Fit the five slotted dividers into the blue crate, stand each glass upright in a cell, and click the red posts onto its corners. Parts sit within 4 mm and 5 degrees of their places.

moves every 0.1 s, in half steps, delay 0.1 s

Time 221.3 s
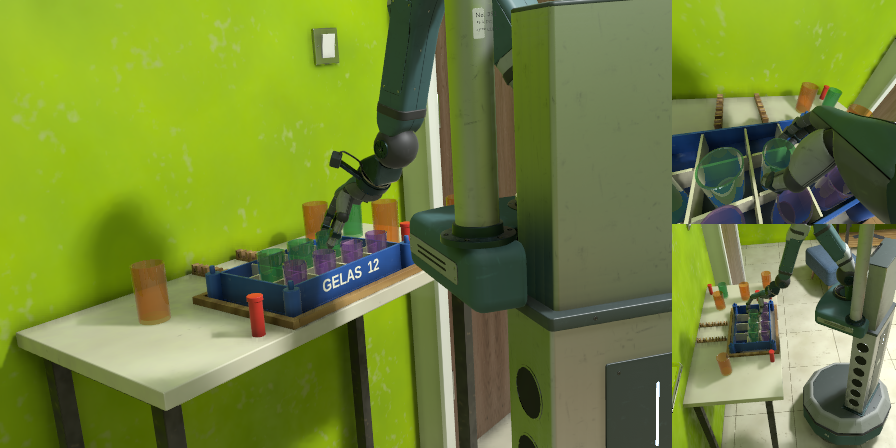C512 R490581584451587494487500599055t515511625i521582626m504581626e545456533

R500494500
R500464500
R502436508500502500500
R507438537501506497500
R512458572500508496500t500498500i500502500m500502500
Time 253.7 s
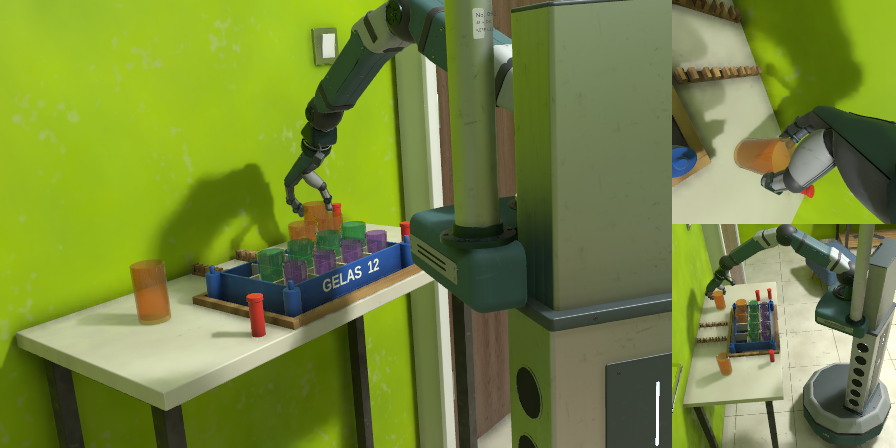C512 R481580649530592523412517545052t515513624i521581625m504580625e534484561

Rt501514499i500490500m500493499
hold
hold
Ri500491499m501495499
R500494500
R500462500
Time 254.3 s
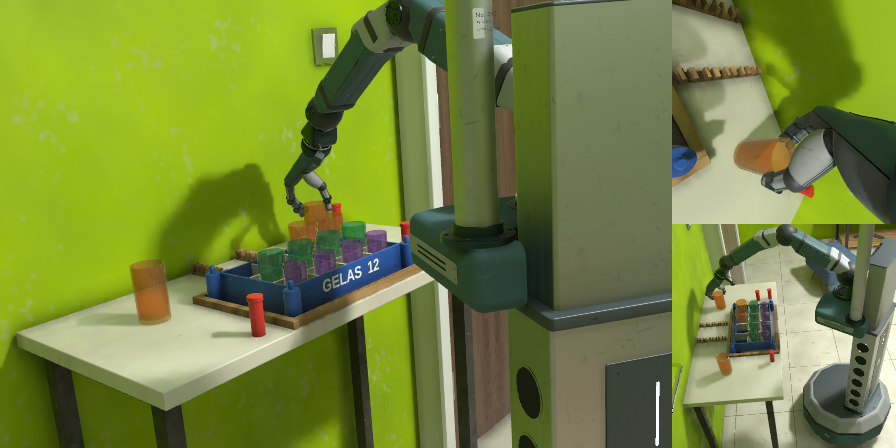C512 R481580649530592523412517545051t515513624i521580626m504579626e534484561

R500426500
R501402493500500500500
R496396484
R491406460500496500500
R485424434500492500500
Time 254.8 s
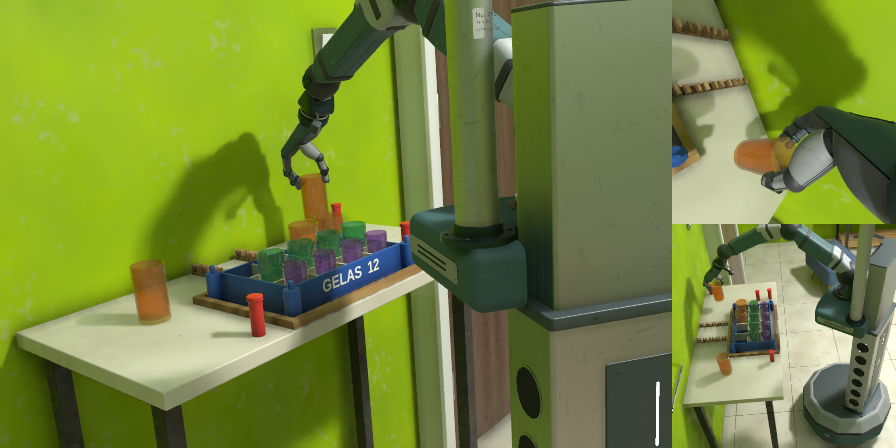C512 R481558647530593523412517544051t515513625i521580626m504579626e538473553

R480452412500488500500
R476478400499486498500
R474492395499486498500
R473498393498484501500
R474500390500484500500
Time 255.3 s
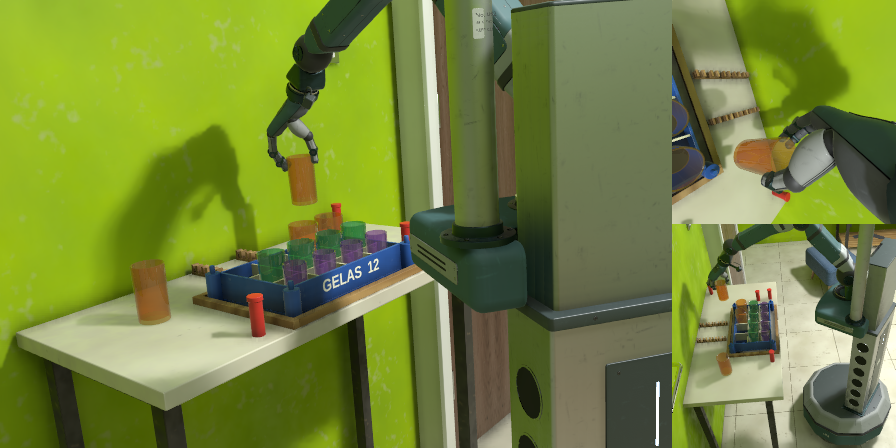C512 R475549622527592527407517533051t515513625i521580626m504579626e541459537

R474500390500484500500
R472498391497482499500
R472498391497482499500
R472500391500480500500
R475504396500480500500
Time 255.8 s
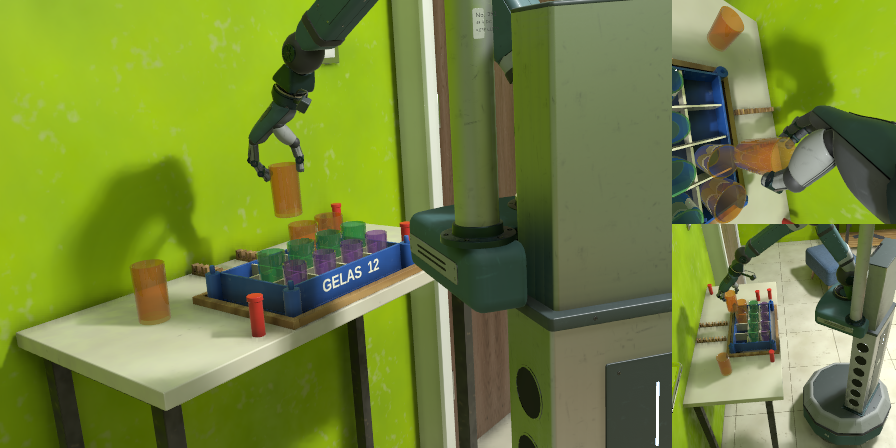C512 R469550593522592531403517518051t515513625i521580626m504579626e545452523

R480520425497486499500
R487536457497494499500
R491528482
R496510493500498500500
hold
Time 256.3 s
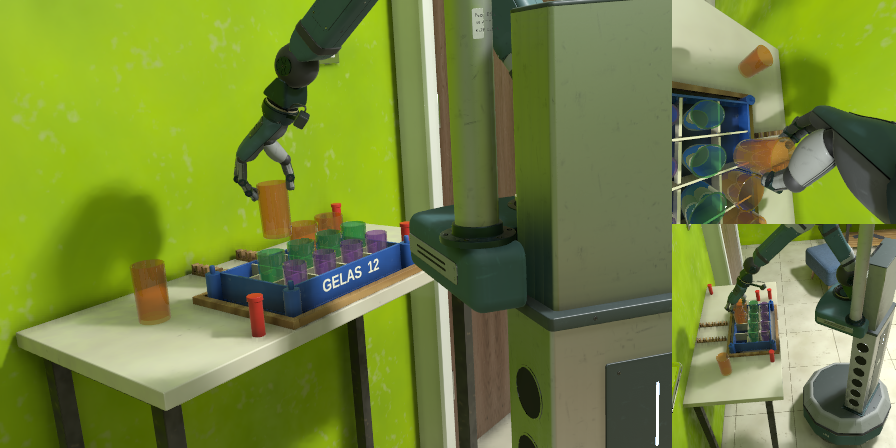C512 R465555580519593533402517509051t515513625i521580626m504579626e544452521

hold
hold
R498516501
R496536502501500502500
R496554502
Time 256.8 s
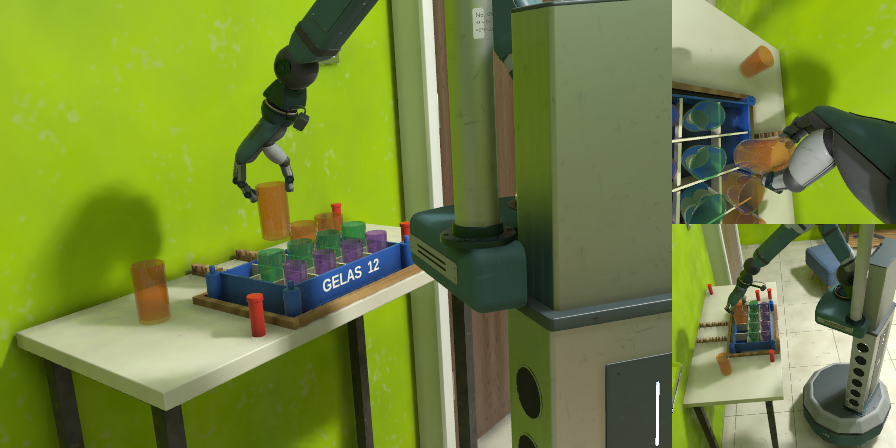C512 R465556580519592533402517508051t515513625i521580626m504579626e543452521

R498562501
R500566500
R500562500
R500552500
R501538497
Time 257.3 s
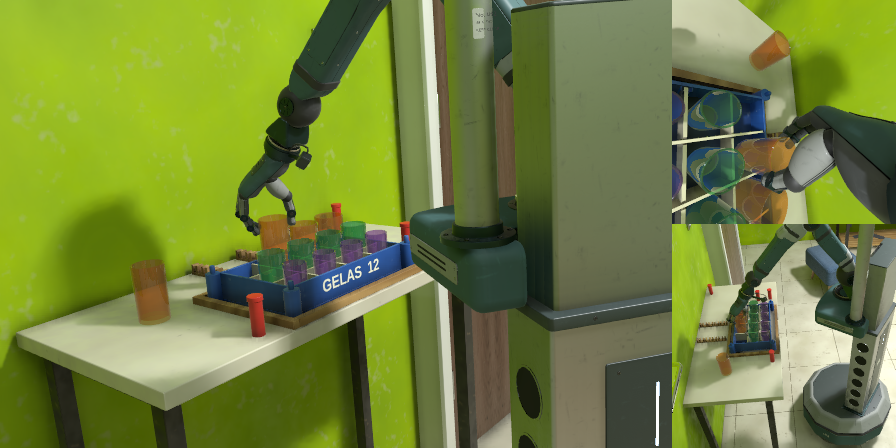C512 R464574580519592533402517508051t515513625i521580626m504579626e534458528

R501520497
hold
hold
R500500500t501511499i500494499m500496499
Rt500504500i500498500m500499500
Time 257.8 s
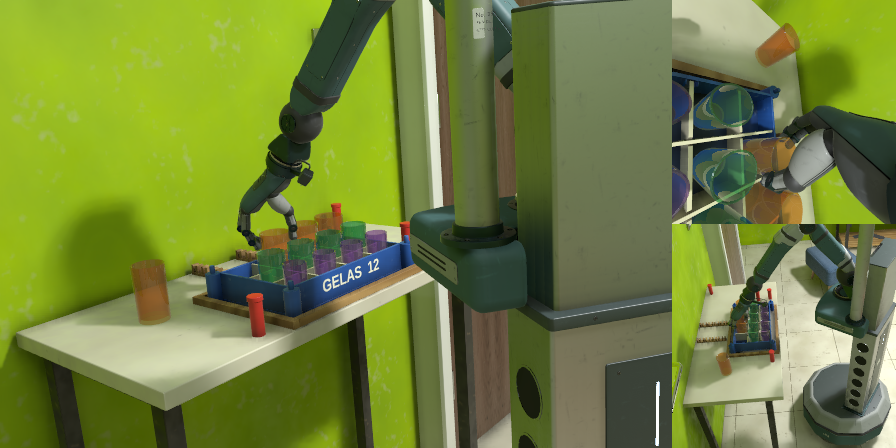C512 R464578580518593533402516508051t515513625i522580626m504579626e533459528

Rt500499500i500501500m500501500
Rt500497500i500503500m500503500
Rt500495500i500505500m500505500
Rt500495500i500505500m500506500
Rt500498500i500503500
Rm500502500
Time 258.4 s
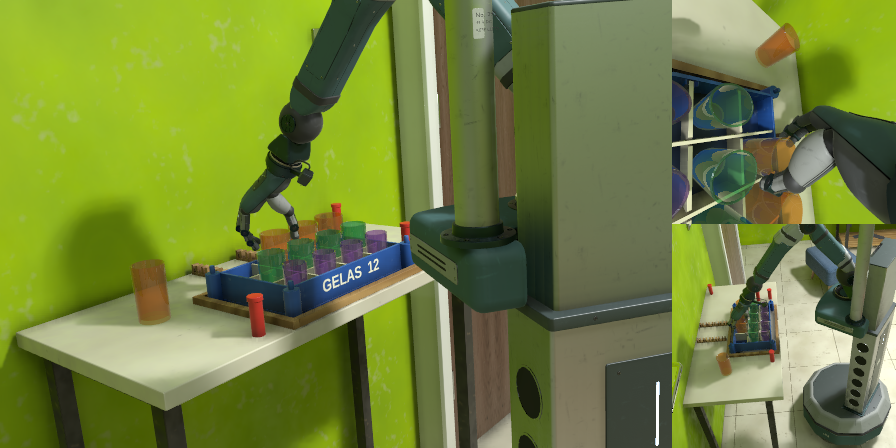C512 R464578580518593533402516508061t515508625i522585626m504584626e533460528

R500494500
R497466499t500501500
R490438494500498500500
R465438475502492504500
R439456459503488505500t500498500i499502500m500502500
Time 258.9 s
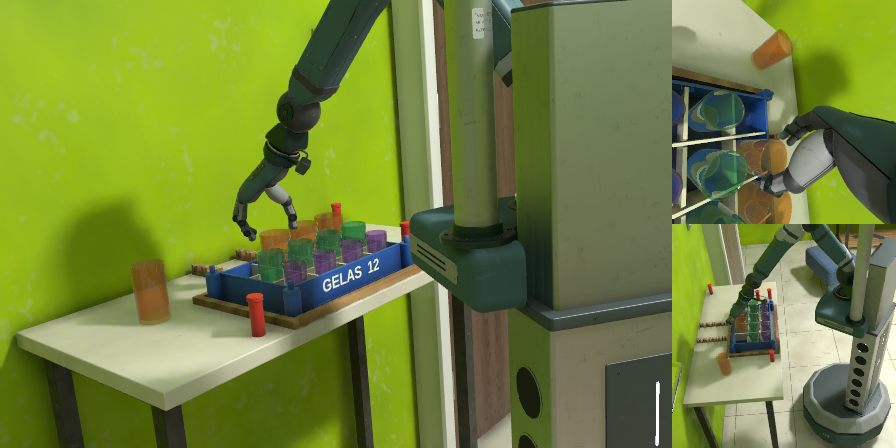C512 R462569579517593534402516507063t515508625i522586626m504586626e536456525

R423478449504484507500
R417494446505482509500
R415500442505482509500i500501500
R415500442503484510500
R415500442503484510500
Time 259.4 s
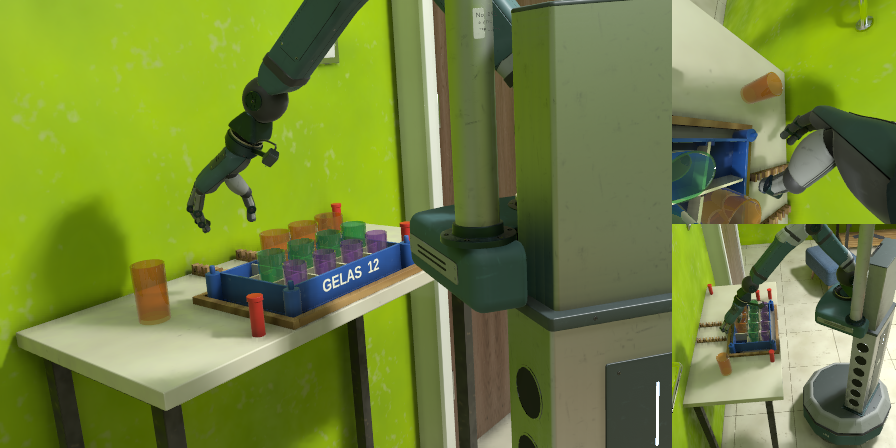C512 R441565565505592539401509492066t515506625i521588626m504588626e528459520

R417500441503484510500
R416500439503486510500
R418500443502486508500
R431500452502488508500
R447502462501492506500
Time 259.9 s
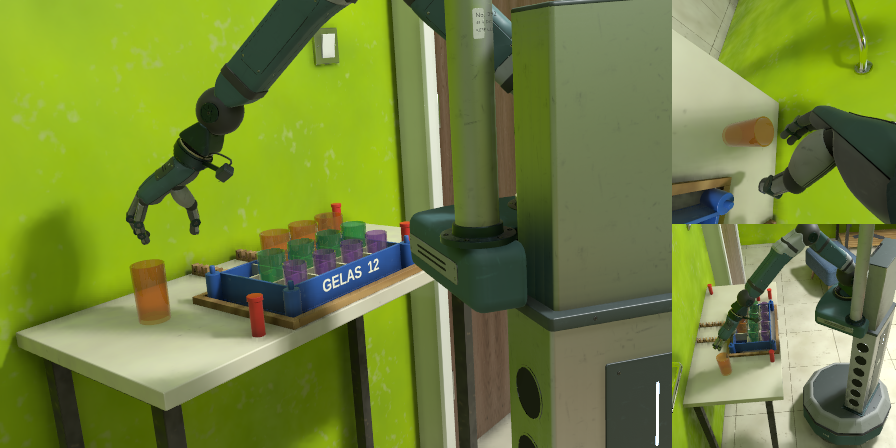C512 R419565551493591541402502479067t515506625i521588626m504588626e518466517

R470512477500496504500
R491524491
R499518498
hold
hold
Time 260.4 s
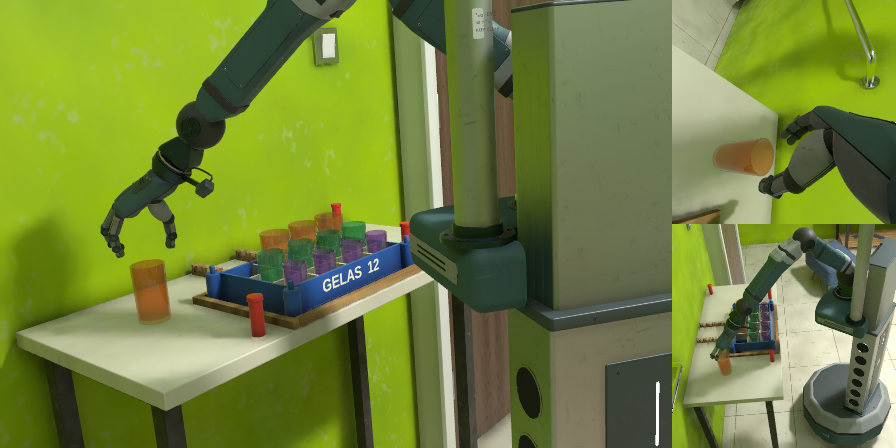C512 R413569547490591541403500477067t515506625i521588626m504588626e515469516

hold
hold
R500524500
R498548501
R498554501
R500542500
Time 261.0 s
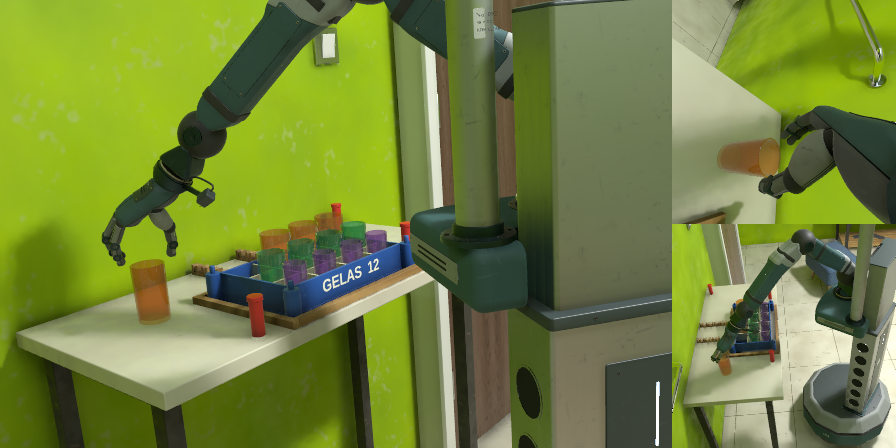C512 R413575547490591541403500477067t515506625i521588626m504588626e512472517

R502522499
hold
R500500500
Rt500504500i500496500m500495500
hold
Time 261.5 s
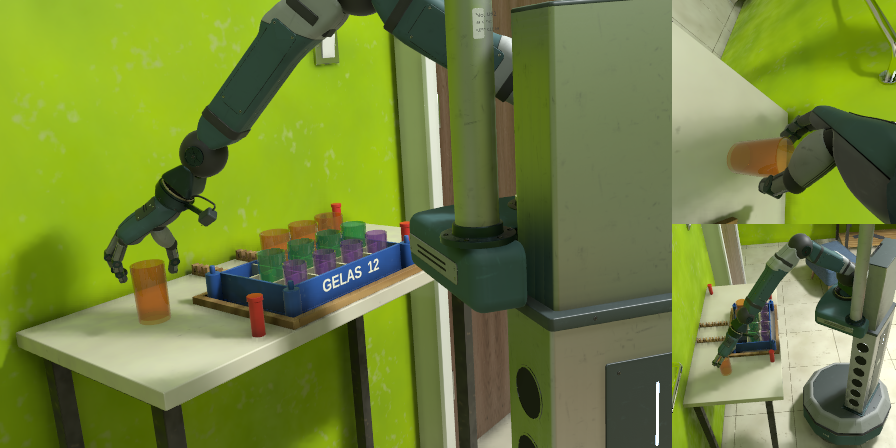C512 R413580547490591541403500477066t515506625i521587626m504587626e510474517

Rt500504500i500496500m500495500
Rt500504500i500496500m500495500
Rt500504500i500496500m500495500
Rt500504500i500495500m500494500
Rt500504500i500495500m500499500
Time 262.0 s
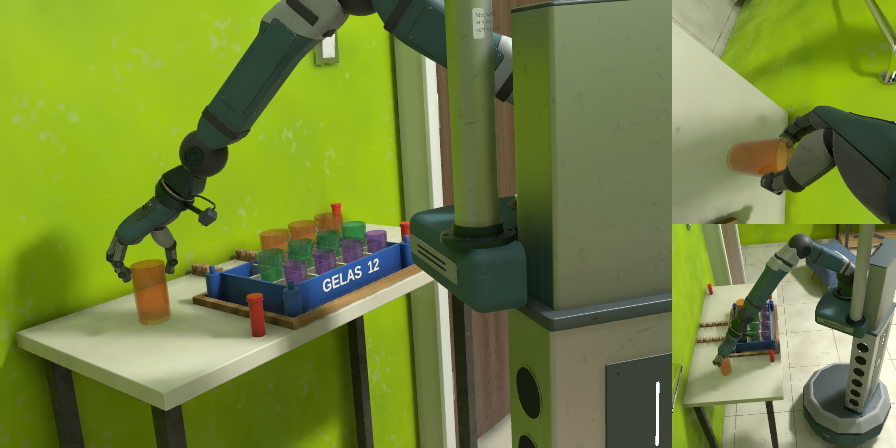C512 R413580547490591541403500477053t515512625i521580626m504579626e511474517

Rt500499500i500495500
Rt500503500i500499500m500498499
Rt500508499i500496499m500495499
Rt501514499i500494499m500494499
Rt501514498i500493499
Rt501515498i500491499m500494499
hold
Rm500493499
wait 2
R500462500
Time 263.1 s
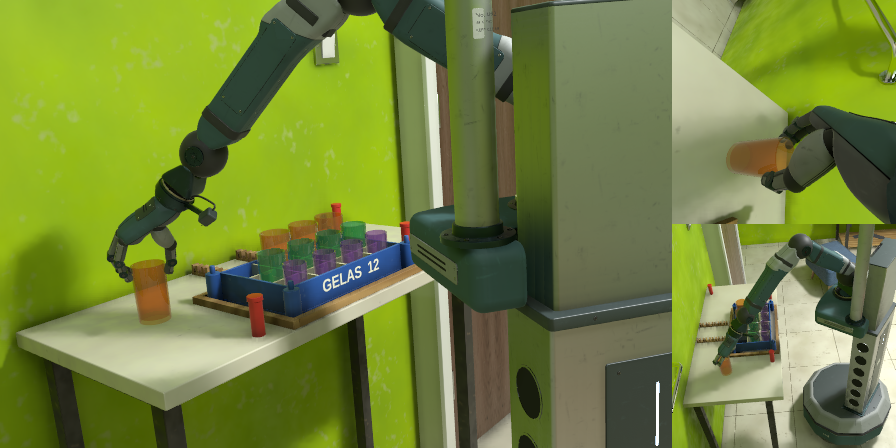C512 R413580547490591541403500477050t516513624i521579625m504578626e510474517

R503422501
R512398505
R526398512500502500500
R550416524500506500500
R576440536500510500500
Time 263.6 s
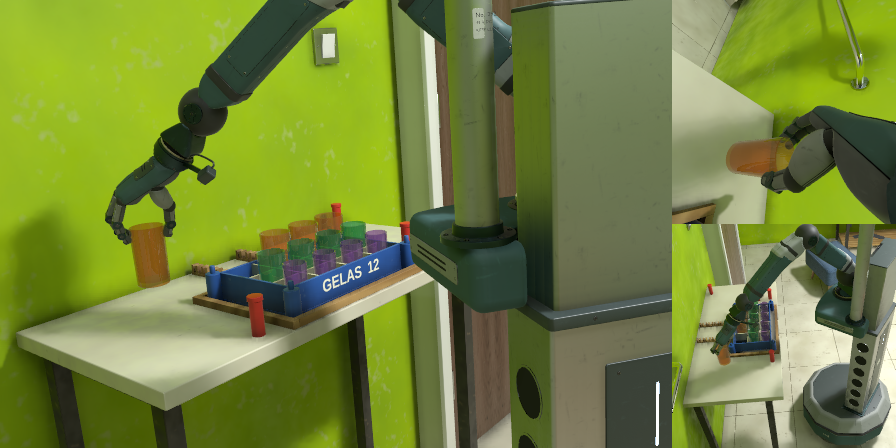C512 R417559548490591541402500478050t516513624i521579625m504578626e523462515

R591466544500512500500
R598488547499514498500
R599498549499516498500
R599500549500516500500
R587500544500514500500
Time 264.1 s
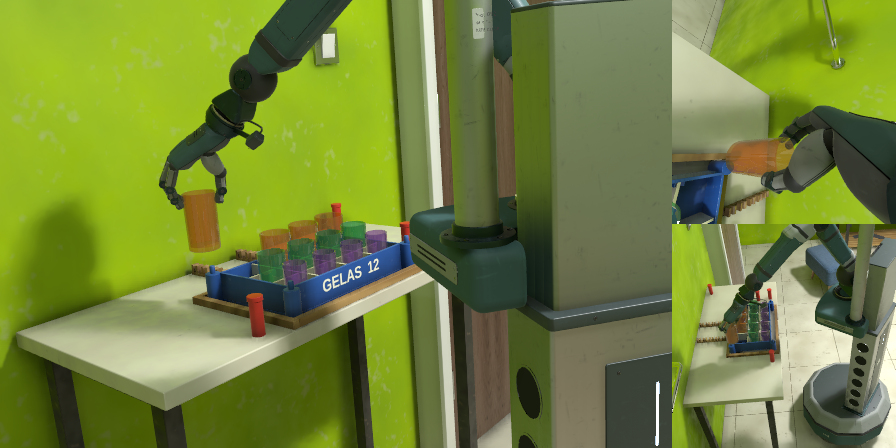C512 R439553558495591542401499489050t516513624i521579625m504578626e537453515

R566502534499512498500
R536510522
R514516511t499514498
R503512505500500500500
R501504502
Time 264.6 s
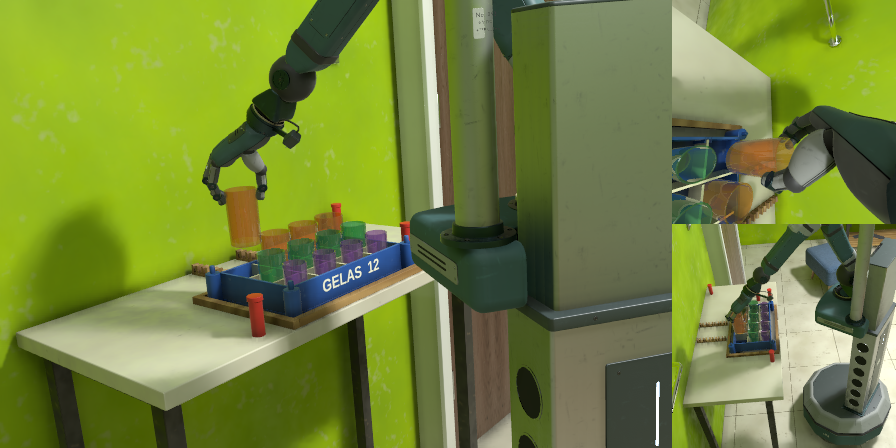C512 R453555566499591542400500497050t515513624i521578625m504578626e543451516

R500500500500500500500
R500498500
hold
hold
hold
R500518500
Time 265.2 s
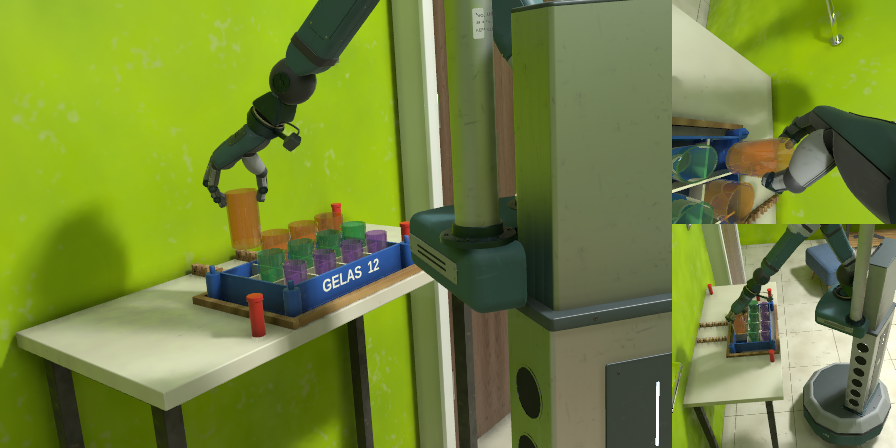C512 R453555566499591542400500498051t515513624i521578625m504578626e543451516

R497538499501498502500
R497554499
R500562500
R502566499
R502562499500500500500
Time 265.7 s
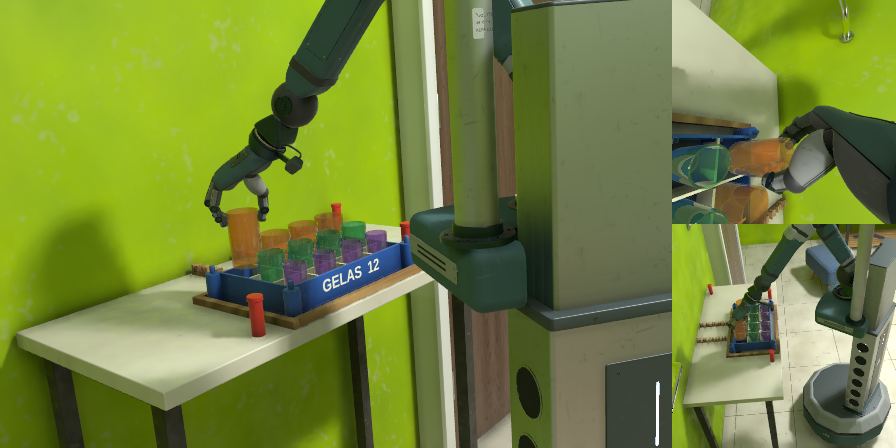C512 R453568566498590543400499497051t515513624i521578625m504578626e535455520

R500552500t501514499i499492499
R500538500
R500520500
hold
hold
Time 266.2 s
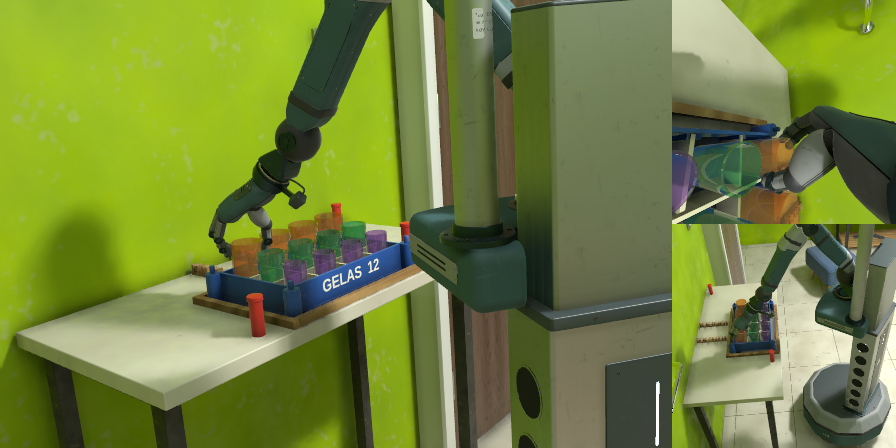C512 R452578566498590543400499497051t515513624i521578625m504578626e530459523

hold
Rt501511499i500494500m501495499
Rt500504500i500498500m500498500
Rt500499500i500501500m500501500
Rt500497500i500503500m500503500
Rt500495500i500505500m500505500
Rt500495500i500506500m500508500
Rt500498500m500505500
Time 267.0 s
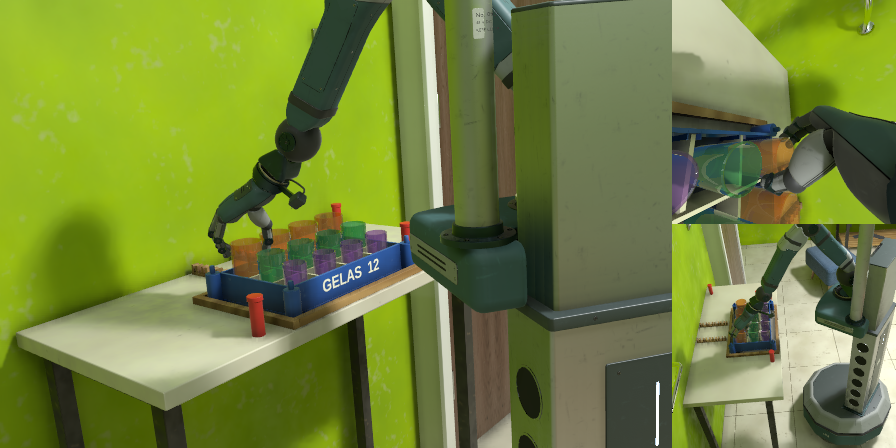C512 R453578566498590543400499497058t515509625i521582626m504582626e530459523

Ri500502500m500502499
R500494500
R500462500
R502428504
R508414521500506500500
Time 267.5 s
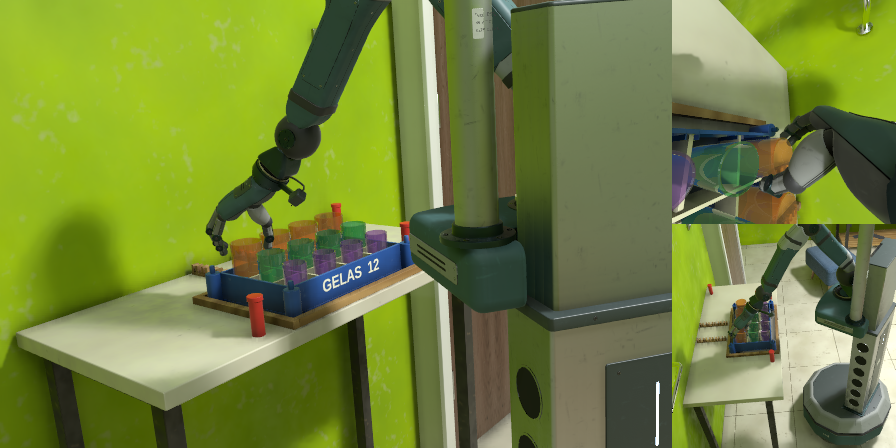C512 R452573566498590543400499497063t515508624i521586626m504585625e534456520

R514420540496512502500t500506500i500495500m500494500
R517450556493522504500t500512500i500489500m500488500
R522478565488528506500t500512500i500489500m500488500
R524494575487532506500t500506500i500493500m500497500
R529498584488534506500t500503500m500499500
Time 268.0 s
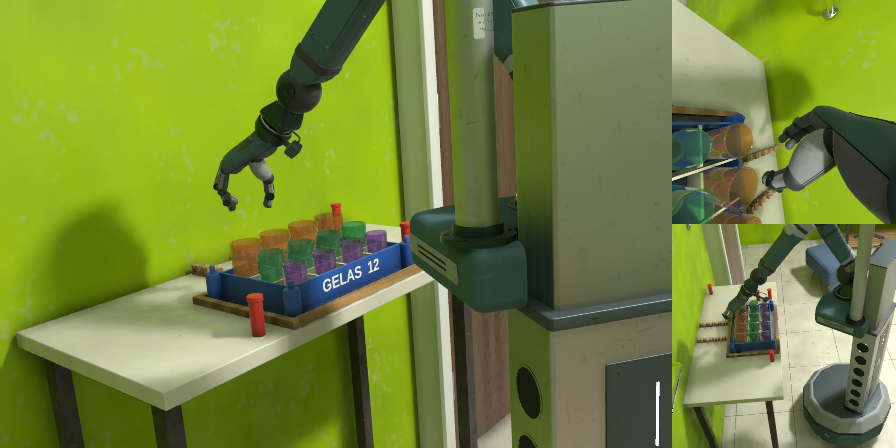C512 R456559576502592538401497512044t515517625i521577626m504576625e541453520

R532500589487534506500t500502500i500496500m500497500
R530500590488534508500t500503500
R533500591489532510500t500504499i500496499m500499500
R533498591491532509500t500502500i500499500m500499500
R533498593489532510500
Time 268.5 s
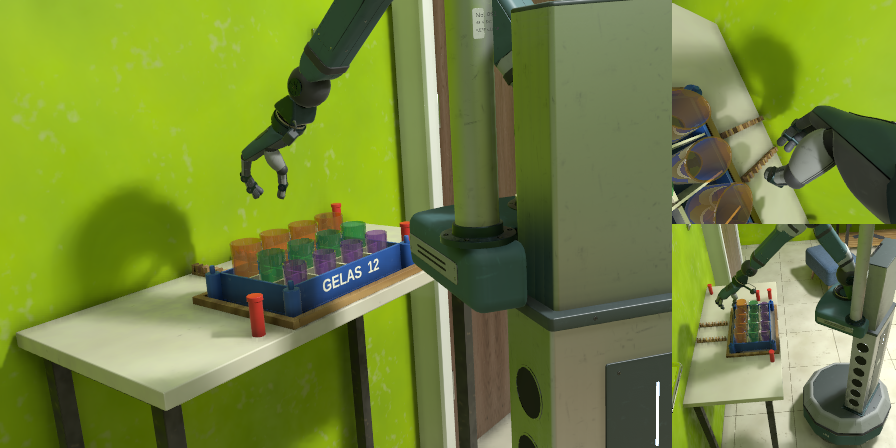C512 R464559601505597524411493545034t515522624i521570625m504572625e540457531

R533500593489534510500
R534500595489534510500
R536500594489532510500
R536500594490532512500
R535498596490532512500
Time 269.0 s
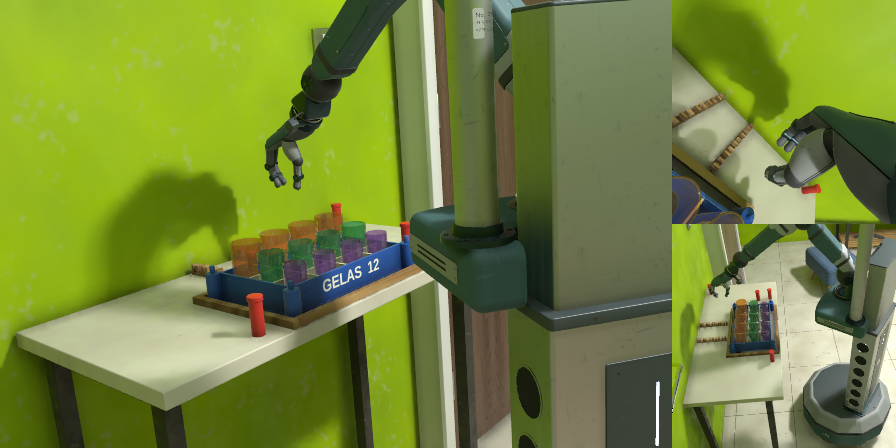C512 R472559625502599512430492571034t515522625i521571626m504572625e540463543

R535498596490532512500
R538500597491532513500
R538500597491532513500
R538500597491532513500
R539500599491532513500
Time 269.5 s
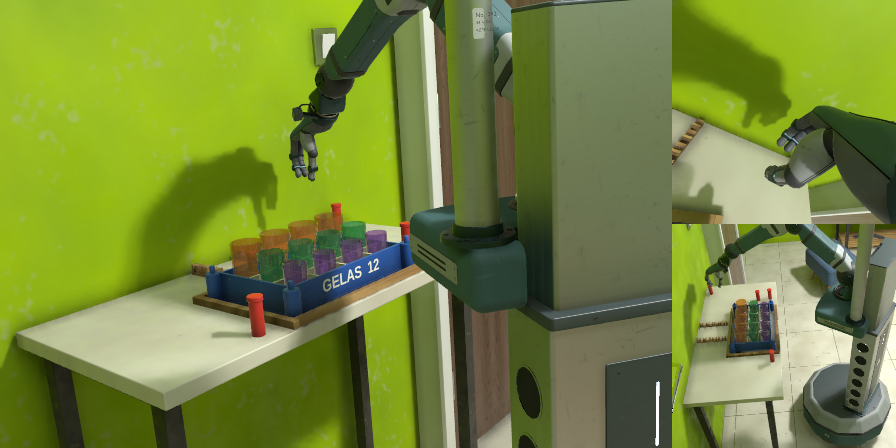C512 R480559651493600503455494589034t515522625i521571626m504572625e541474557

R540500601494532514500
R540500601494532514500
R539502599492532515500
R534506590492530515500
R530514577494528514500
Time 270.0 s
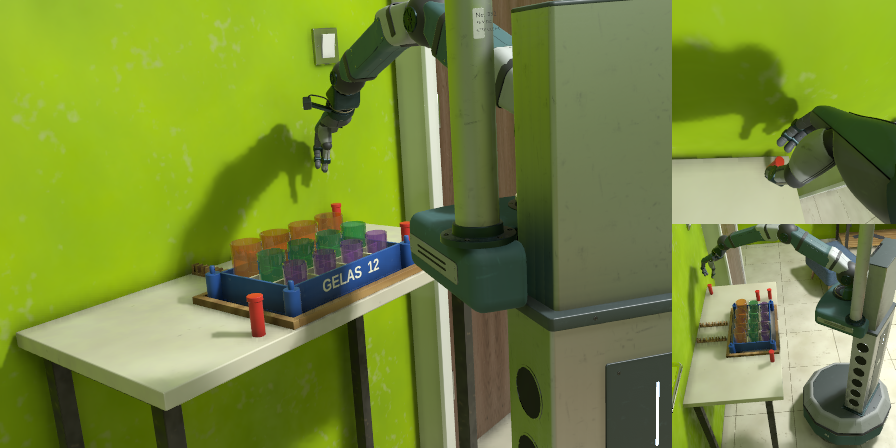C512 R489559677480598498485498599034t515522625i521571626m504572625e543494572

R523544558498520510500
R517574543
R509580527
R503566510
R500536500501500502500
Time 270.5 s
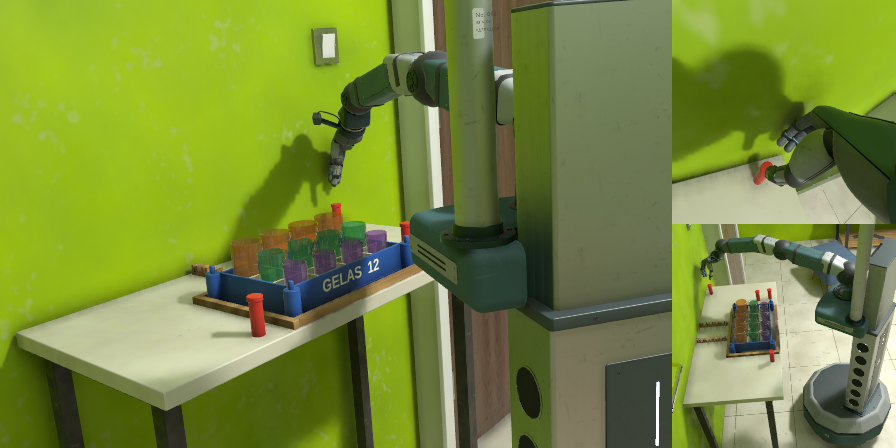C512 R493574689475597499496500600034t515522625i521571626m504572625e543515579

R502512499
R501502502500500500500
R500500500
hold
hold
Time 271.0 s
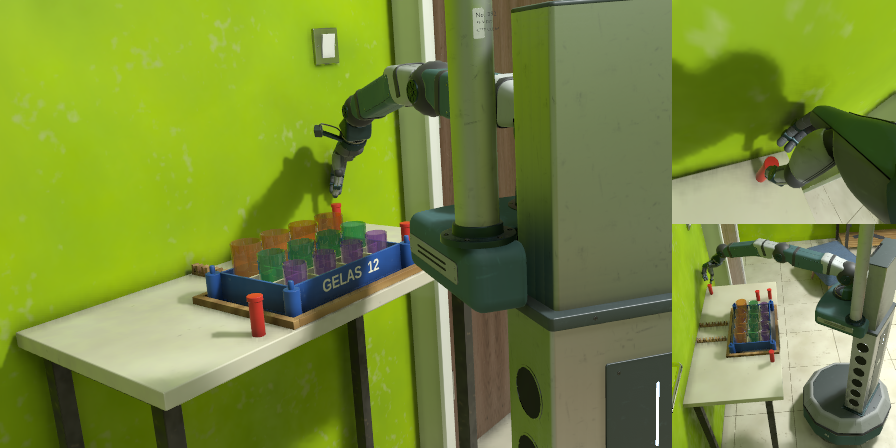C512 R493578689474597499497500600034t515522625i521571626m504572625e543516579

hold
R500524500
R499548498
R499552498
R500542500
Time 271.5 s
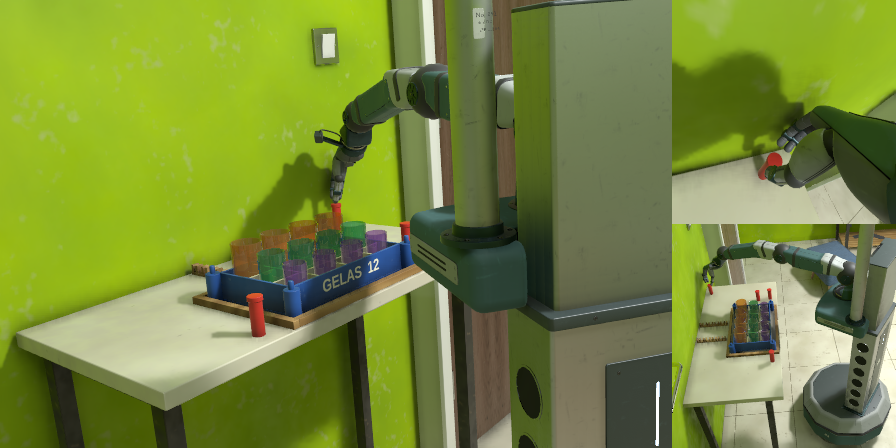C512 R493584689474597499496500600034t515522625i521571626m504572625e543520579

R500522500
R500508500
hold
Rt500505500i500494500m500495500
hold
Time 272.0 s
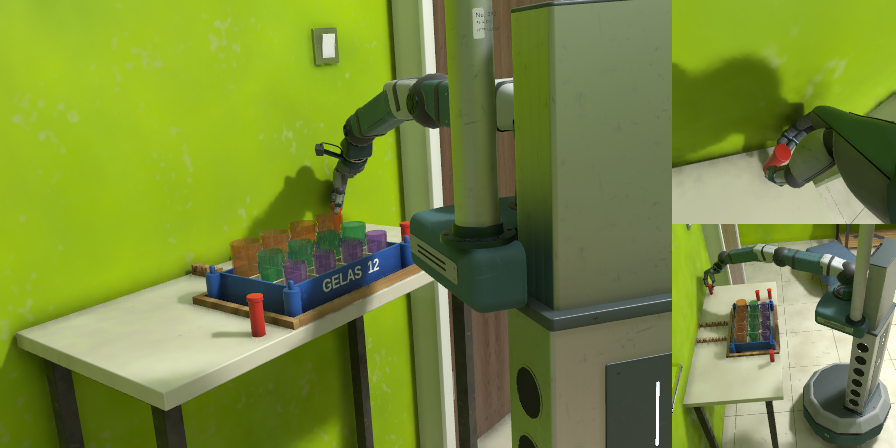C512 R493588689474597499496500600034t515522625i521571626m504572625e543522579

Rt500505500i500494500m500495500
Rt500505500i500494500m500495500
Rt500505500i500494500m500495500
Rt500505500i500494500m500495500
Rt500500499i500498500m500495500
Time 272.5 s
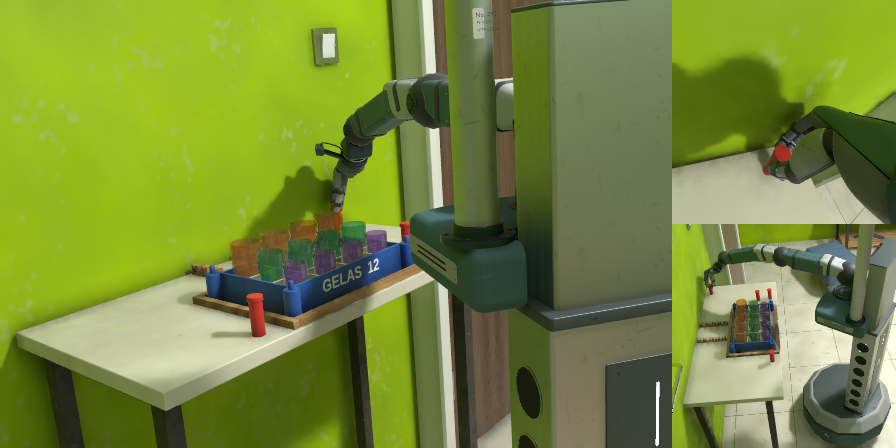C512 R493588689474597499496500600018t515529625i521562626m504563625e543522579

Rm500495500
Rt500504499i500496499m500500499
Rt501509498i500494498m500500499
Rt501510498i500493498
hold
